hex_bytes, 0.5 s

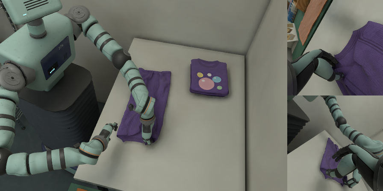R -139 933 520, 16 92 35, 38 -38 84, 35, tips 12 15 104, 18 63 105, 3 64 105. L 29 991 548, 24 91 34, 10 -38 92, 29, tips 13 -19 105, 18 -60 105, 3 -61 105. Base. Camera 1018, 0 79 62, 100 0 0

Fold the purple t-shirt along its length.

8008008008008008008EC80080080080080080080080080080081A80F75F7F6837D2A8007997F77FE8577FC8018707FD800800800
